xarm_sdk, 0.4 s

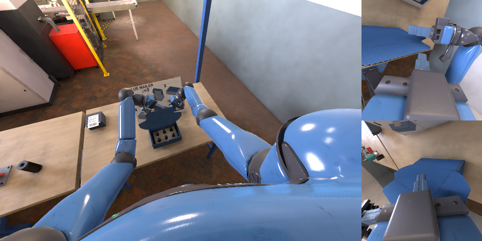R 652 -95 174, -13 70 -71, -7 -72 -69, 0. L 608 -52 283, 3 -70 -71, 6 -71 70, 0. Base. Head -17 56. Camera 99 -20 881, 53 -16 -83, -29 -96 0
right.set_servo_cartesian([652.0, -94.7, 174.1, -135.6, 8.3, 2.2])
right.set_gripper_position(0)
left.set_servo_cartesian([607.7, -52.2, 282.6, 135.6, 1.2, 3.9])
left.set_gripper_position(0)
base.move(0.0, 0.0, 0.0)
head.move(-17.1, 56.0)

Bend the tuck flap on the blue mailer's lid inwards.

right.set_servo_cartesian([649.3, -90.0, 169.6, -135.0, 8.5, 2.8])
left.set_servo_cartesian([612.4, -53.7, 283.5, 135.2, 0.4, 2.6])
left.set_gripper_position(3)
base.move(0.1, -0.1, 0.0)
head.move(-17.0, 56.0)
